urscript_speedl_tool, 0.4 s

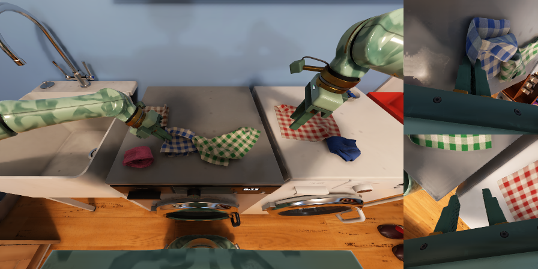R 283 293 285, -10 99 4, 43 0 91, 37. L -135 421 314, 59 81 -1, 81 -59 0, 4. Base. Head 0 52. Camera 1297, 0 78 62, 100 0 0

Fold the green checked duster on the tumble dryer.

speedl(in_tool([0.038, 0.026, 0.054, 0.05, -0.02, -0.68]), a=5) # right
rq_move(169) # right
speedl(in_tool([0.000, 0.000, 0.000, 0.00, 0.00, 0.00]), a=5) # left
rq_move(255) # left
set_base([0.000, 0.000, 0.000])
set_head([0.00, 0.00])
